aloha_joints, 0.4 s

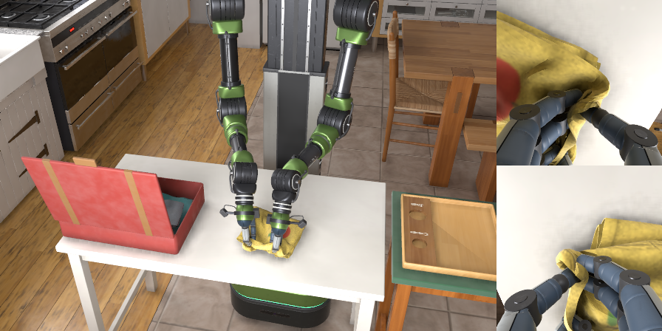R joints -22 9 79 -8 -47 -158, 556 -30 35, 0 11 -99, -100 -9 -1, 0, tips 0 -6 146, 12 6 147, -12 5 147. L joints -19 9 78 -15 -50 -145, 566 58 33, 0 -12 -99, 99 13 -2, 0, tips 0 7 145, 12 -5 147, -12 -2 145. Torso joints 713. Base. Camera 1838 304 1232, -80 -21 -56, -24 97 -1
[-0.336, 0.162, 1.362, -0.262, -0.872, -2.532, 0.00, 0.000, 0.007, 0.145, 0.012, -0.005, 0.147, -0.012, -0.002, 0.145, -0.378, 0.149, 1.380, -0.146, -0.824, -2.754, 0.00, 0.000, -0.006, 0.146, 0.012, 0.006, 0.147, -0.012, 0.005, 0.147, 0.713, 0.000, 0.000, 0.000]

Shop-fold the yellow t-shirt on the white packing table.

[-0.333, 0.169, 1.348, -0.261, -0.865, -2.534, 0.00, 0.000, -0.022, 0.125, 0.012, 0.021, 0.132, -0.012, 0.019, 0.133, -0.377, 0.159, 1.364, -0.146, -0.818, -2.755, 0.00, 0.000, 0.026, 0.124, 0.012, -0.020, 0.132, -0.012, -0.021, 0.132, 0.713, 0.000, 0.000, 0.000]
